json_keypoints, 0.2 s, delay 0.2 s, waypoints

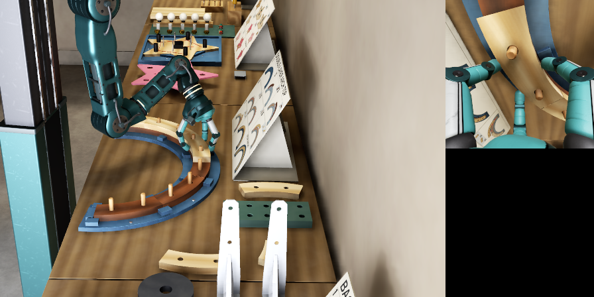R 326 186 901, 7 4 -100, -83 55 -4, 67, tips 0 -40 152, 39 23 152, -34 20 152. Base. Camera 635 -1575 1788, -12 88 -45, 99 15 2
{"arm": {"points": [317.0, 181.6, 1020.9, 361.9, 162.1, 903.0, 289.4, 210.0, 899.5], "thumb": [0.0, -40.1, 151.9], "index": [39.5, 22.8, 152.2], "middle": [-34.4, 19.8, 151.9]}, "base": [0.0, 0.0, 0.000]}

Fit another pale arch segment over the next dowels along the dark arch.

{"arm": {"points": [316.9, 181.6, 1040.9, 373.1, 154.7, 923.5, 278.2, 217.5, 919.0], "thumb": [0.0, -56.4, 151.9], "index": [51.4, 29.8, 152.2], "middle": [-49.0, 28.3, 151.9]}, "base": [-0.1, 0.0, 0.000]}
